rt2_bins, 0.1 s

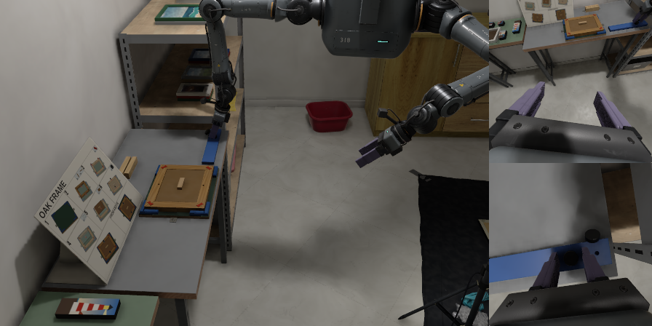R 48 -618 26, 5 -34 -94, -99 -14 0, 44. L 522 17 271, 6 -74 -67, -97 11 -22, 94. Base. Camera 1772 -75 1061, -81 -19 -56, -21 98 -2

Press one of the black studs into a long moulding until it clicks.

0 128 128 127 128 128 128 135 128 128 128 128 128 128 0 128 128 128
